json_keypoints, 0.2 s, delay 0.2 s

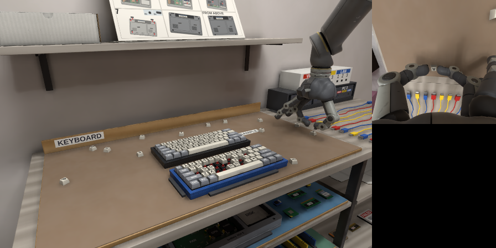R 376 -528 47, 0 0 -100, 93 -36 -1, 16, tips 0 -23 157, 30 122 159, 0 17 159, -30 123 159. Base. Camera 203 349 352, 61 -71 -35, -76 -65 -2
{"arm": {"points": [376.3, -528.5, 167.1, 358.8, -521.5, 47.2, 392.8, -534.6, 47.0], "thumb": [0.0, -22.7, 157.1], "index": [30.3, 121.7, 158.9], "middle": [0.0, 17.0, 159.2], "ring": [-30.3, 122.8, 158.8]}, "base": [0.0, 0.0, 0.000]}

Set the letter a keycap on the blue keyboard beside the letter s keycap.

{"arm": {"points": [372.1, -547.5, 162.2, 354.3, -542.0, 42.2, 389.7, -552.8, 42.1], "thumb": [0.0, -21.3, 158.2], "index": [30.3, 124.3, 156.6], "middle": [0.0, 19.2, 160.4], "ring": [-30.3, 125.0, 157.1]}}
